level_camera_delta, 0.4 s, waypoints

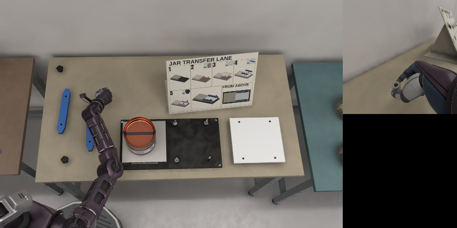R -299 1535 740, -37 69 62, 86 -1 51, 8, tips 13 23 104, 14 50 105, 6 38 53, -8 34 48, -18 34 44. Base. Camera 1608, 2 93 38, 100 -3 0

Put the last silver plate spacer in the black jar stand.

R553421468509498497492t502515496i502486495m500500500r500500500l500501500 B500500500
